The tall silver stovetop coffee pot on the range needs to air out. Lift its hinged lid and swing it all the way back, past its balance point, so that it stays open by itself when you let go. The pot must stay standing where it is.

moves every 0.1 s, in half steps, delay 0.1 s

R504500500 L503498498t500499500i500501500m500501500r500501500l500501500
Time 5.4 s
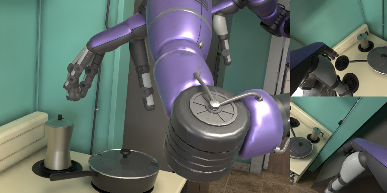C513 R561552657500600501405500532168t526481716i537682718m507683719r478684713l451681680e662514743 L485567525500600500595500469168t526518716i537318718m507317719r478316713l451319680e532547405

R503498498 L499500507501502502500t500491501i500509501m500509500r500509500l500506504
L491502521501504502500t500487501i500515501m500512500r500512500l500508504
L483506535501508502500t500485501i500513500m500512500r500512500
L475510549500510504500t500487500i500511500m500512500r500512500
L470514561502514508500t500488500i500512500m500512500r500512500l500501501
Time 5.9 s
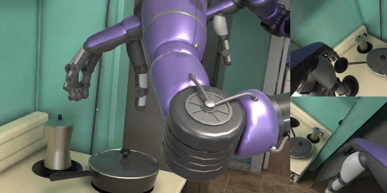C513 R561552657500600501405500532168t526481716i537682718m507683719r478684713l451681680e662514743 L482568531499600500593501465143t526502718i537335719m507331719r478331713l451328684e531548408

L463516572505516509500t500487500i500512500m500512500r500512500l500501501
L458518576506516510500t500487500i500511500m500512500r500512500l501504502
L457518577507518512500t500489500i500512500m500512500r500512500l501509504
L459520578510518513500t500490500i500512500m500512500r500512500l500510504
L459520578510516513500t500491500i500512500m500512500r500512500l500510504e493524548
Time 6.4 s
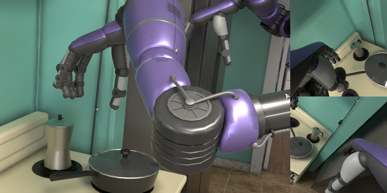C513 R561552657500600501405500532168t526481716i537682718m507683719r478684713l451681680e662514743 L469574554494600502585506447099t526481718i537357719m507354719r478353713l452337689e526552424

L458520576510516513500t500491500i500512500m500512500r500512500l500508503e493520548
L458520576510516513500t500492500i500512500m500512500r500512500l500513501
L458524576510516513500t500492500i500512500m500512500r500512500l500512500
L458524576510516513500t500491500i500512500m500512500r500512500l500509499
L460526576511516515500t500491500i500512500m500512500r500512500l500511500
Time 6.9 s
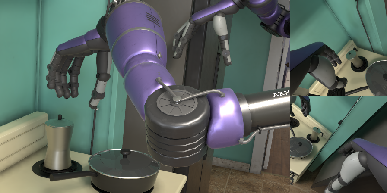C513 R561552657500600501405500532168t526481716i537682718m507683719r478684713l451681680e662514743 L456581576489599506574513434064t526467718i537377720m507374719r478374713l452355691e524554438

L460526576511516515500t500491500i500513500m500512500r500512500l500513500
L460528571510516513500t500490500i500506500m500512500r500511500l500512500
L461528568510514513500t500490500i500505500m500505500r500505500l500512500
L464530562510512513500t500489500m500504500r500504500l500512500
L472530555510512513500t500498499i500504499r500502500l500514500e504522548
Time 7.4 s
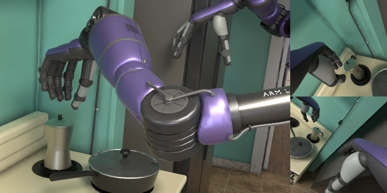C513 R561552657500600501405500532168t526481716i537682718m507683719r478684713l451681680e662514743 L444590596484598512561519423035t527451718i537390720m507389719r478388713l452377691e523558453

L476528546509510511500t501490497i500507498m500505499
L480526537509508511500t500499500i500501500m500501500
L485524529508506509500t500491499i500503499m500502499
L489524520507506508500t501485496i500506498m500503498
L494518515506504506500t499502500i500498500m500499500
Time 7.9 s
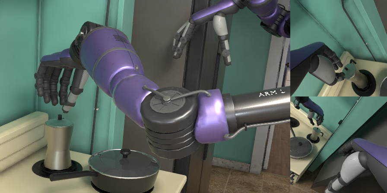C513 R561552657500600501405500532168t526481716i537682718m507683719r478684713l451681680e662514743 L437597607480597516552525418017t527438715i537397718m507393718r478390713l452386691e524560460

L498512508505502504500t499508503i500493502m500497501
L501504502i500493502
Lt500502501
hold
hold
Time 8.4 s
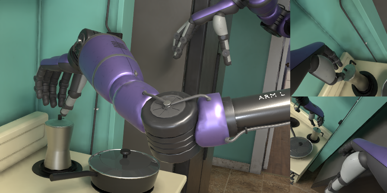C513 R561552657500600500405500531168t526481716i537682718m507683719r478684713l451681680e662514743 L436599608478596518551527418029t526446718i537391719m507391719r478390713l452386691e525562460

hold
hold
hold
L506496499
hold
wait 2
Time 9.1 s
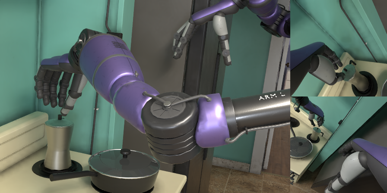C513 R561552657500600500405500531168t526481716i537682718m507683719r478684713l451681680e662514743 L437599608478596519551527418029t526446717i537391719m507391719r478390713l452386691e525562460

L502506508t500495500i500505500m500504500r500505500l500505500
L501514518
L499526523t500496500i500505500m500504500r500505500l500505500
L499530523501500502500t500496500i500505500m500504500r500505500l500505500
L502532515t500496500i500505500m500504500r500505500l500505500
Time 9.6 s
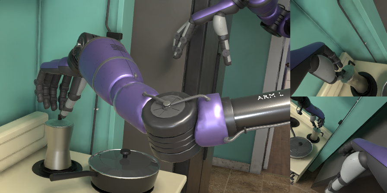C513 R561552657500600501405500532168t526481716i537682718m507683719r478684713l451681680e662514743 L436605613479596518551526418017t526440718i537397720m507396719r478396713l451393691e525564465

L501526506t500496500i500505500m500505500r500505500l500505500
L503516501t500496500i500505500m500504500r500505500l500505500
L504510500t500496500i500505500m500505500r500505500l500506500
Lt500496500i500501500m500505500r500505500l501506500
Lt500501500m500505500r500505500
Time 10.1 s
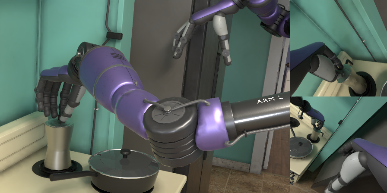C513 R561552657500600500405500531168t526481716i537682718m507683719r478684713l451681680e662514743 L436610614478596519551528418005t527434718i537403720m507404719r478405713l452402691e526567466

Lt500499500i500502500m499500500r500504500l500503500
L503498501498502501500t500496499i500505499m500499500r500503500l500502500
L504496502494502501500i500504499
L504492507487500501500t500495499i500504499m500501500r500502500l500502500
L503486514477498499500t500496499r500501500
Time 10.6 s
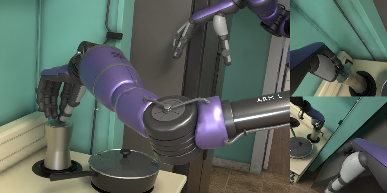C513 R561552657500600501405500532168t526481716i537682718m507683719r478684713l451681680e662514743 L436610614478596516550525417003t527434718i537405720m507404719r478409713l452405691e526566467

L502480520468500500500
L505476525463500500500
L505476525462500501500
L505478525464500502500e531412652
L507480521467500503500t500497499i500501499e545416649
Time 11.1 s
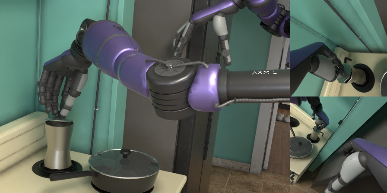C513 R561552657500600501405500532168t526481716i537682718m507683719r478684713l451681680e661513743 L436606619482596481550493414002t526434718i537406720m507404720r478410713l452407691e528543498

L507482517475500505500t500499500i500501500e550434625
L508484509485500506500t500501500i500499500m500499500r500499500l500499500
Lt500502500i500498500m500497500r500497500l500497500
Lt500503500i500496500m500496500r500496500l500496500
L506498494502500503500t500504500i500495500m500496500r500495500l500495500
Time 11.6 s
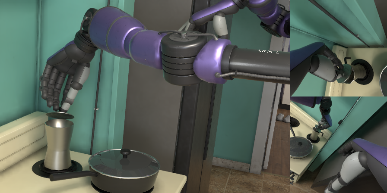C513 R561552657500600500405500531168t526481716i537682718m507683719r478684713l451681680e662514743 L436604620480593468550481416007t526436718i537403720m507401720r478407713l452404691e533533512

Lt500504500i500493500m500495500r500488500l500490500
Lr500490500l500490500
Lt500499500i500499500m500500499r500496500l500495500
L502490496505502502500t500504500i500496500m500496500r500495500l500494500
L500482496514504504500t501500500i499500500m501500500r500499500l500499500e494498494
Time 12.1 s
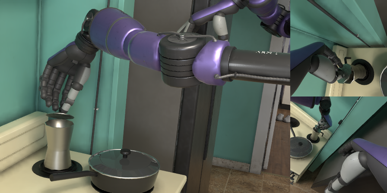C513 R561552657500600500405500531168t526481716i537682718m507683719r478684713l451681680e662514743 L436603621479593469550483415017t526440718i537397720m507397719r478396713l452392691e532534510

L497478490521504504500t500507500i500493500m500492500r500492500l500492500e483506461
L495468482528506505500t500508500i500492500m500492500r500492500l500492500e477528435
L494466473532508505500t500507500i500494500m500494500r500494500l500494500e476542417
L492470465534508504500t500510500i500491500m500491500r500491500l500491500
L492476461533508502500t500505500i500495500m500495500r500495500l500495500
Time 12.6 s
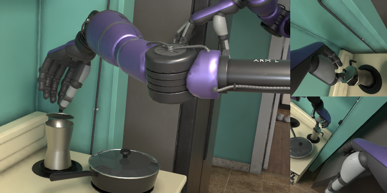C513 R561552657500600500405500531168t526481716i537682718m507683719r478684713l451681680e662514743 L434596617469595496545510411038t526450718i537386720m507386719r478385713l452382691e522541479

L492484458533508502500t500511500i500489500m500489500r500489500l500489500
L493496460531508503500t500504500i500496500m500496500r500496500l500496500
L495512466531508503500t500511500i500490500m500490500r500490500l500490500
L498522471531508501500t500509500i500491500m500491500r500491500l500491500
L500532475529508502500m500493500r500493500
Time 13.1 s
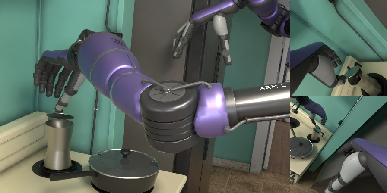C513 R561552657500600500405500531168t526481716i537682718m507683719r478684713l451681680e662514743 L432596610465589528535540416067t526464718i537372720m507371719r478370713l452367691e524559452

L499532487525506504500
L500532504520504503500
L504520523
L505510534502500499500
L505492534
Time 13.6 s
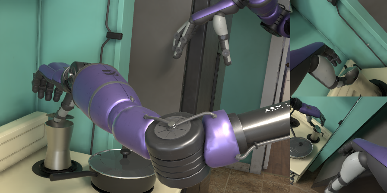C513 R561552657500600501405500532168t526481716i537682718m507683719r478684713l451681680e662514743 L431602614465583543531554421072t526467718i537369720m507369719r478368713l452364691e527570449

L504480523
L504466519t501500500
L504460523e492474546
L506458531e489470554
L506460538
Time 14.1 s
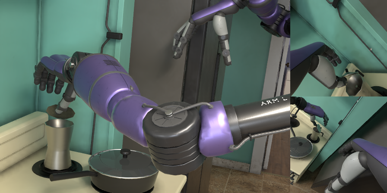C513 R561552657500600501405500532168t526481716i537682718m507683719r478684713l451681680e662514743 L431595620465583542531553421073t526468718i537369720m507369719r478368713l452364691e526566455

L505466541
L505470545
L504478544
L505484541
L506490531
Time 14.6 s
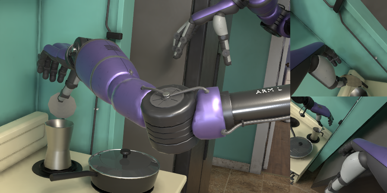C513 R561552657500600501405500532168t526481716i537682718m507683719r478684713l451681680e662514743 L430587633465584542531552421073t526468718i537369720m507369719r478368713l452364691e524559469

L507496524
L506496515
L506498510
hold
hold
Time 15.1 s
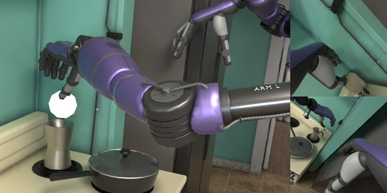C513 R561552657500600500405500532168t526481716i537682718m507683719r478684713l451681680e662514743 L430587638464584542531553421073t526468718i537369720m507369719r478368713l452364691e525559474

L506498499
hold
hold
L509494483
L512490464i500499500m500499500r500499500l500499500
L517484440t500500499e495500464
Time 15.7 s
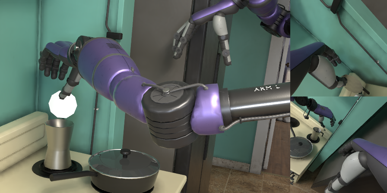C513 R561552658500600500405500531168t526481716i537682718m507683719r478684713l451681680e662514743 L430586636464583542531553421073t526468718i537369720m507369719r478368713l452364691e525560469

L528484424t500503500i500497500m500496500r500496500l500497500e497502442
L540482416t500512500i500489500m500489500r500489500l500490500e500506431
L550482414t500504500i500497500m500497500r500497500l500497500e503504427
L555480414t500508500i500492500m500492500r500492500l500492500e503500429
L558482416t500503500i500497500m500497500r500497500l500497500e505496433
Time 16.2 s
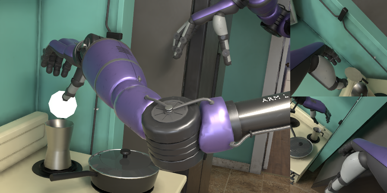C513 R561552657500600500405500531168t526481716i537682718m507683719r478684713l451681680e662514743 L439580614461581543531556423087t526475718i537362720m507361720r478361713l452358692e526564443

L560482420t500511500i500489500m500489500r500489500l500489499e506490434
L562484423t500503500i500498500m500498500r500498500l500498500e508488438
L558486435t500509500i500492500m500492500r500492500l500492499e506486450
L548488447t500515500i500486500m500486500r500486500l500488497
L535494464t500522500i500479500m500478500r500478499l500482494
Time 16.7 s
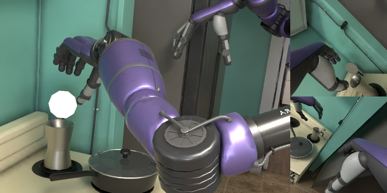C513 R561552657500600500405500531168t526481716i537682718m507683719r478684713l451681680e662514743 L454575593462581544531556423111t526487718i537350720m507350720r478349713l451344691e531565421

L524494477i500484500r500484499l500487495
L513498490i500492499
Lr500498500
hold
L503498498
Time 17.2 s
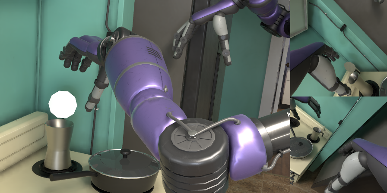C513 R561552657500600500405500531168t526481716i537682718m507683719r478684713l451681680e662514743 L458575589464583542531554422150t526506718i537330719m507331720r478329712l451328685e531564419

hold
hold
hold
hold
hold
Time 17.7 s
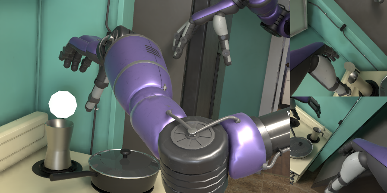C513 R561552657500600500405500531168t526481716i537682718m507683719r478684713l451681680e662514743 L458574589464583542531553421150t526506718i537330719m507331720r478329713l451328685e531563418

hold
hold
hold
hold
hold
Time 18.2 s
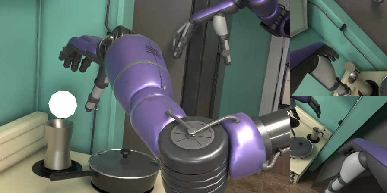C513 R561552657500600500405500531168t526481716i537682718m507683719r478684713l451681680e662514743 L458575589464583542531553421150t526506718i537330719m507331720r478329713l451328685e531563418

done
